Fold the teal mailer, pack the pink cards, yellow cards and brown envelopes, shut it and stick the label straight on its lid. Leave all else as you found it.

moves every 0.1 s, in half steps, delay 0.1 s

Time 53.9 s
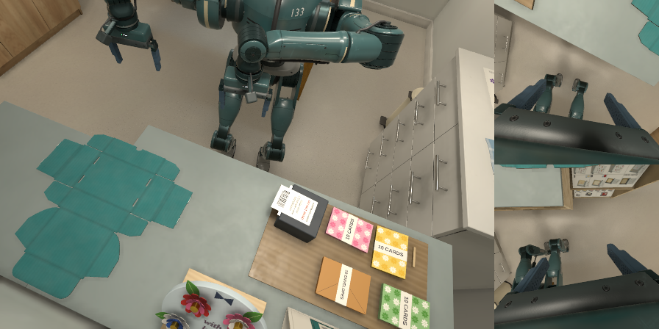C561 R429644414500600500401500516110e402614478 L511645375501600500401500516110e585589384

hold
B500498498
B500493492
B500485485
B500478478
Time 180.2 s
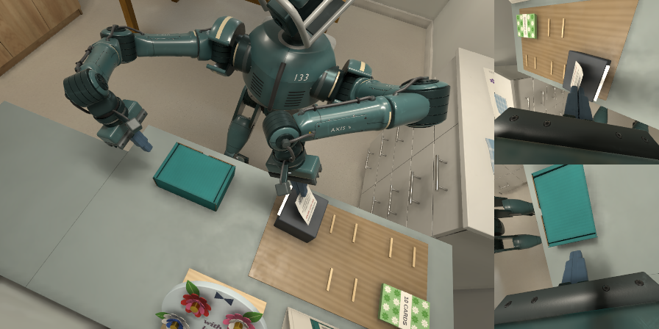C561 R446652344534594493463506408000e419629416 L549643312544587478422549539000e598590342

L469470514501512504500e480476525
L439488521500530506500e473482519
L414498528500550508500e470492510
L400502535499560510500e465498504
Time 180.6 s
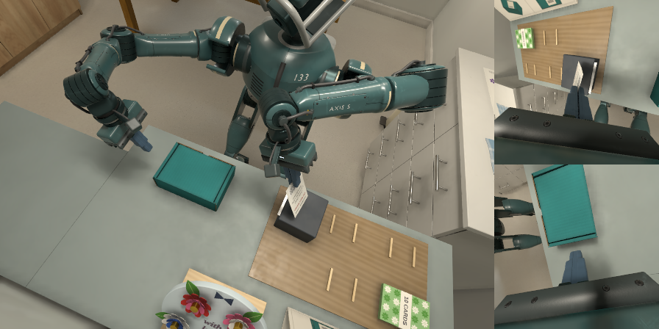C561 R447652344534594493463506408000e419629416 L540637315536589472428546553000e595585347

L400502535498562508500e463502504
L402502535496560505500e458502506
L405504532493556504500e458502508
L409504531489554503500e458510502
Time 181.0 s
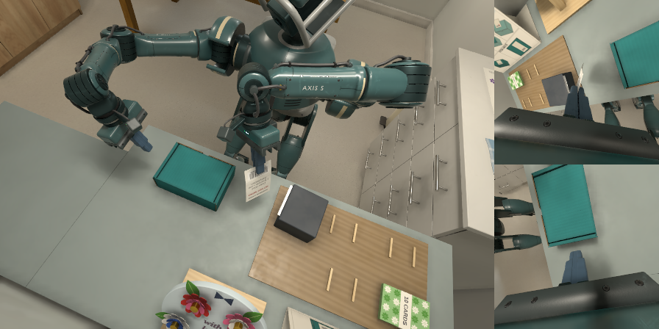C561 R446652344534594493463506408000e419629416 L518637323515589458456544578000e586585348

L409504531485554502500
L409506531483552501500
L409508531481550501500
L409518531480548498500e449508518
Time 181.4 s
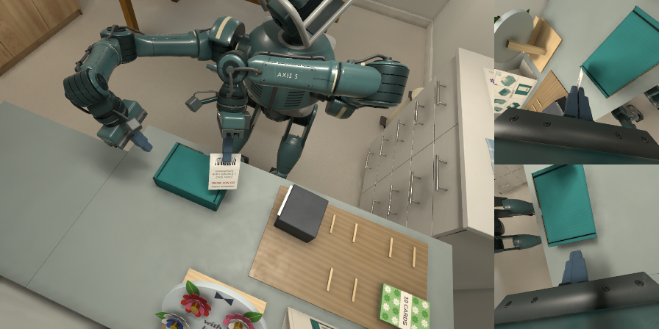C561 R446652344534594493463506408000e419630416 L498639330495584446490554584000e576587349

L409528531476548495500e445508523
L409534531473548494500e441514524
L417536527473542494500e443516523
L449524516483526495500e464512516
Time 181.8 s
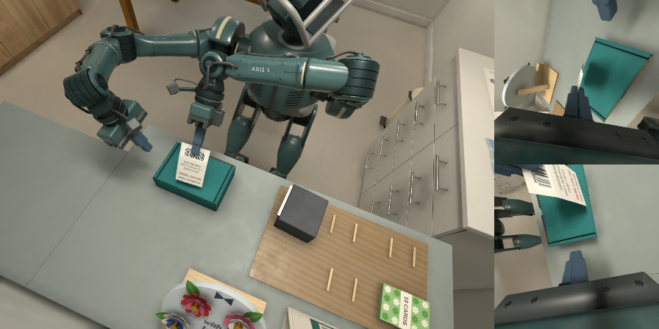C561 R446652344534594493463506408000e419629416 L478645337477574436521568571000e564589354

L484508506
hold
hold
L503524503
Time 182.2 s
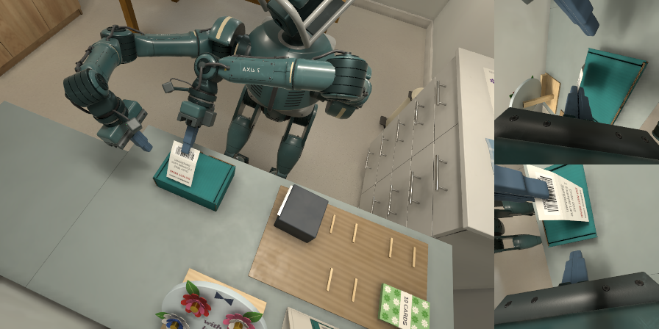C561 R447652344534594493463506408000e419630416 L473647338474571434527571565000e559591356

R506502495502500499500 L504546507
R535514467506500493500 L507550512
R564526440509500490500 L507544517
R575532439506500493500 L509540519
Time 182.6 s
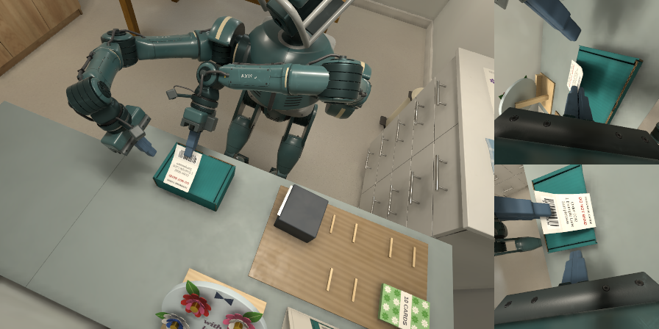C561 R452654339537593496463511408000e421630412 L474655340474571434527571565000e557593355

R570534454503500497500e525506453 L509538519e489502507
R562536468e518508468 L506528516
R553536478e513510477 L503516509
R531532488
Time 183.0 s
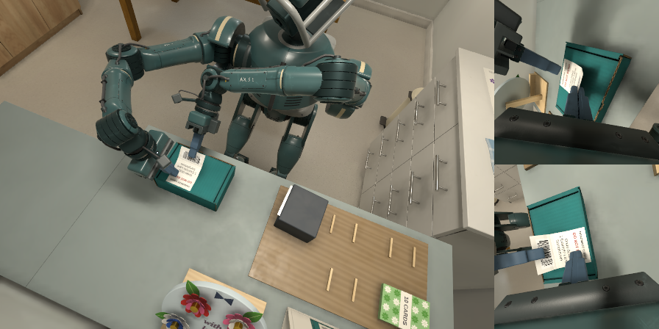C561 R466662329539592498463514408000e426632401 L476662344474571434527571565000e555593356

R509522497
R500516500 L500500500500498500500
R499514502
R500510500
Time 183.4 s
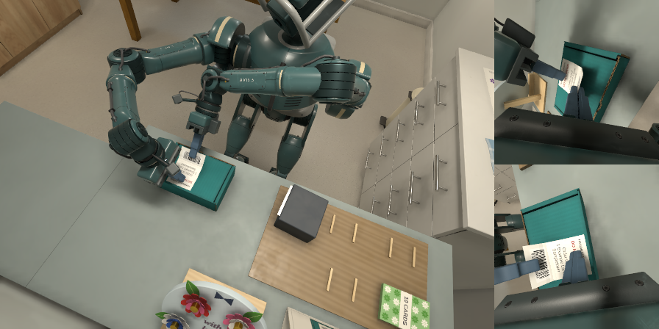C561 R469667328539592498463514408000e427634399 L476663344474571434526571566000e555594356

R498508499
hold
hold
R498510499
R498512499
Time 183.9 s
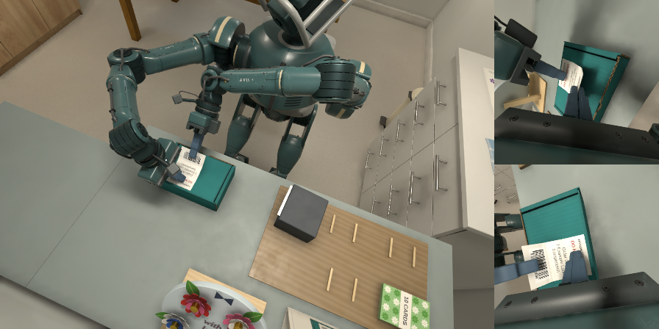C561 R469667328539592498463513408000e427634399 L476663344474571434526571566000e555594356

R498514499
hold
hold
L499496496500500500514
L499490496500500500516
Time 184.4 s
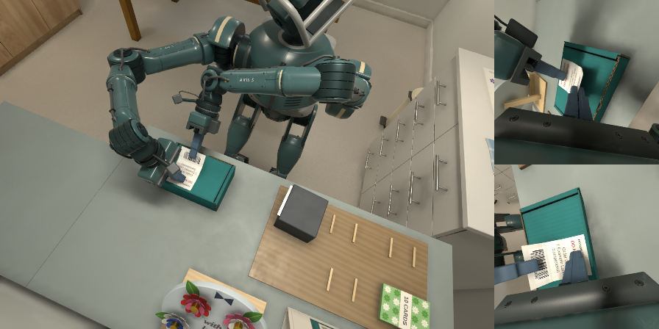C561 R469667328540592497463513408000e427634399 L476663344474571434526571566000e555594356

L505492510
L513498533
L519500549
R498510499 L523496555500500500540
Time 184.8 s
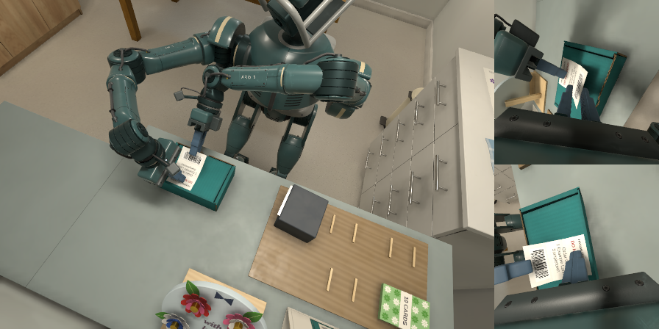C561 R469667328539592498463513408000e427634399 L477662347474571434526571566016e555593357

R499494502499500504500 L524480557500500500540
R501480504497500510534 L528468554501500498535e511472524
R503478511495500515500 L532466533502500499500
R507488517495498517500 L535468508504500499500
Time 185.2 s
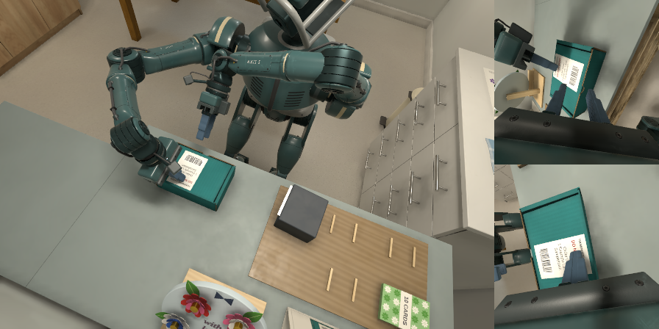C561 R469666329537593497463511408000e427633400 L483658360474571434527571565043e557588361

R508498523496498520500 L540474491505500497500
R510502528496500520500 L548474487507500496500
R513506533494500519500 L557476486510500495500
R513512533493500517500 L562480483512500495500e568490468
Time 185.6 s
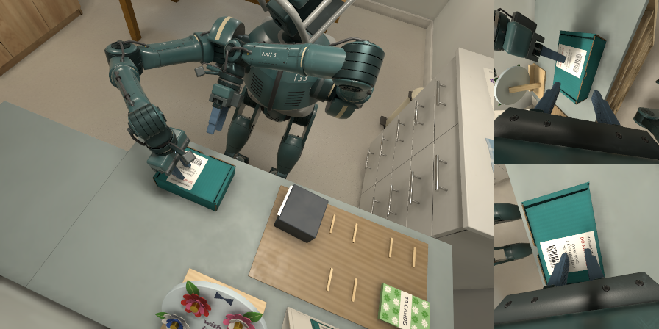C561 R471664334523597493463503407034e426630402 L492651360475574437528568568060e566584358

R508516521495500511500 L570482477514500494500e577496465
R502516507 L579484474517498493500e585504461
R500516500 L587490468519498491500e594514457
R500516500 L583494467519500491500e595520462
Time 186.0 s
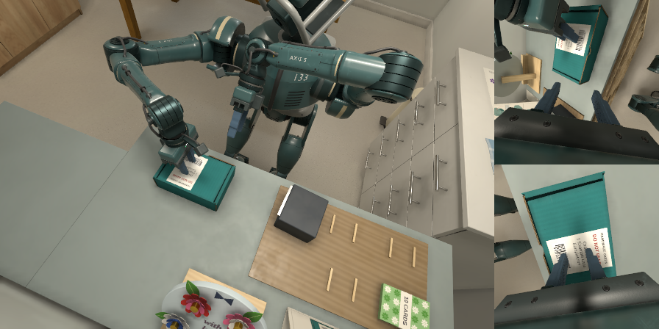C561 R473667339514598490463496407034e424630405 L505647356477580444530560574060e583584350

R500510500 L553498478512500493500
R500508500 L517502493
R502496501
R503484505
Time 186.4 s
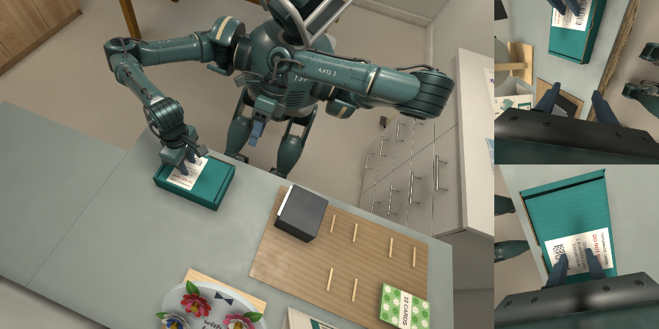C561 R473668338514598489462495407034e424630405 L519646351481587454532550580060e597587344

R509482519e497486510
R511492533
R508506523
R502514507
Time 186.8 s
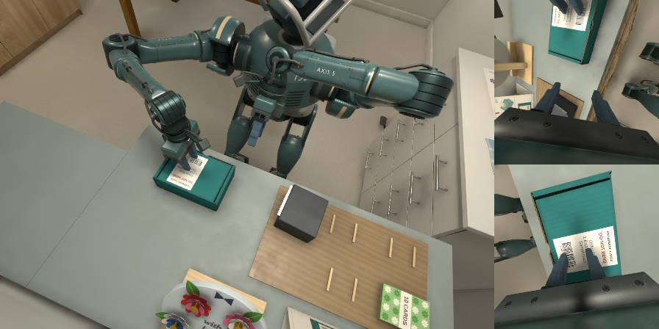C561 R474666342515598490463496407034e423629407 L519646351482587453532550580060e596586345

R502516501
R502516501
R500512500
hold
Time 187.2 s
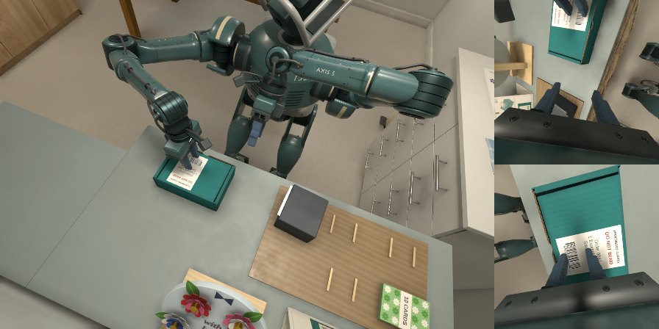C561 R475668343515598490463496407034e423630408 L519646351482587453532550580060e596586345

hold
hold
R496484501
R489456503502500499526
R475436513499500498500
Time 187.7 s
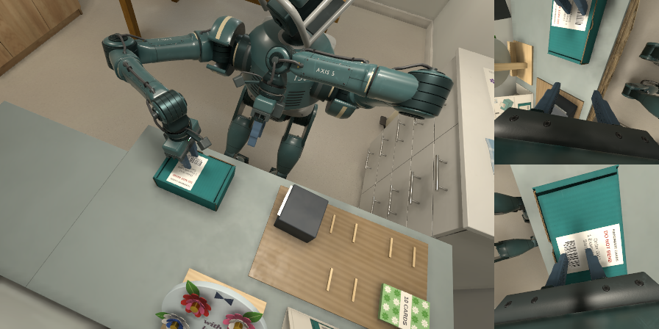C561 R474667343514598490463496407034e423630408 L519647351482587453532550580060e596587345

R457436525494500498500
R442448533492500498500
R437460537493500496500e479496565 L500500500
R436470539495504496500e479500569
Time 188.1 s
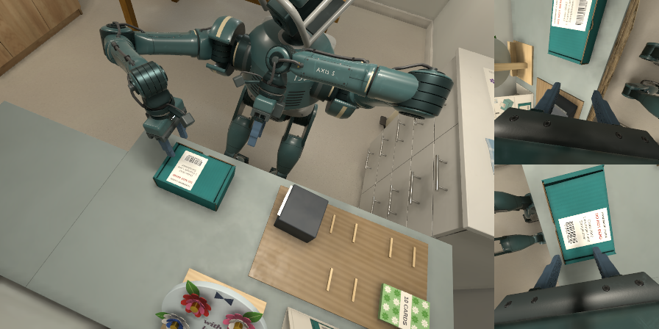C561 R466654348516598486462493408060e420627415 L519646351482587453532550580060e596587345

R437474544495510496500
R436482546495516496500
R433486549495522494500
R431490555495526494500
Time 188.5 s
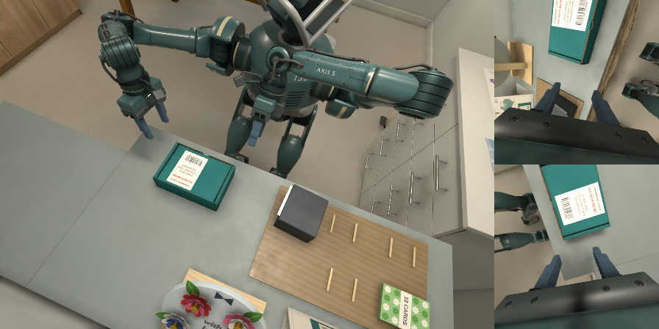C561 R449648359518596480454490412060e416628431 L519646351482587453532550580060e596587345

R436492552497526497500
R461496534499516498500
hold
hold
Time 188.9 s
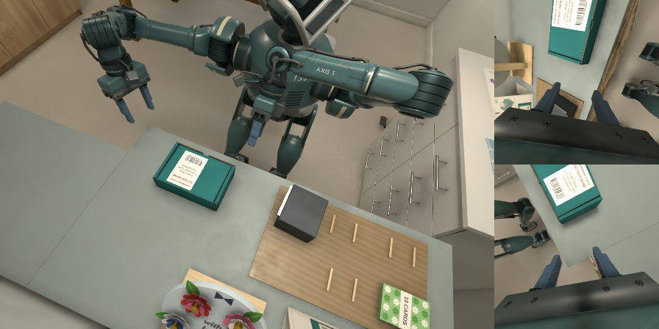C561 R439647368518595475441490420060e414632445 L519646351482587453532550580060e596587345

hold
hold
hold
hold
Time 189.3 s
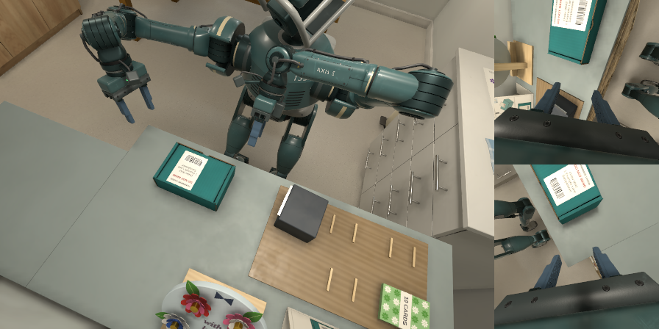C561 R439647368518595475441490420060e414632445 L519646351482587453532550580060e596587345

hold
hold
hold
hold
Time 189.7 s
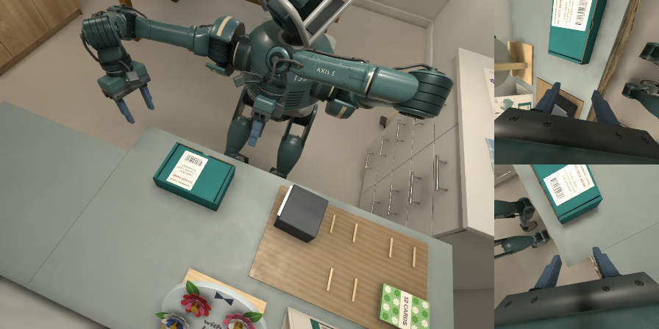C561 R439647368518595475441490420060e414632445 L519646351482587453532550580060e596587345

done
